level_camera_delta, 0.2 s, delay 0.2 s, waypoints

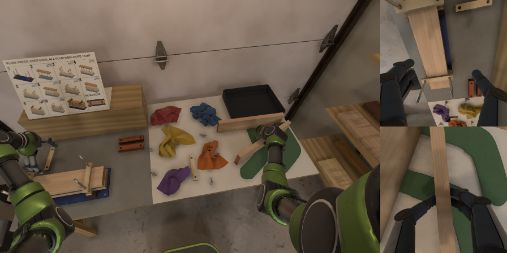R 424 893 588, 35 91 24, 56 0 -83, 17, tips 0 -18 144, 12 17 146, -12 17 146. L -623 727 385, 0 100 0, 8 0 100, 112, tips 0 65 145, 12 -64 147, -12 -64 147. Base. Camera 977, 0 79 61, 100 0 0

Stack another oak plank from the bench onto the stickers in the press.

R500480500500498501485t500531483i500475488m500474488 L515500500500500500501t500501500i500499500m500499500 B500500499
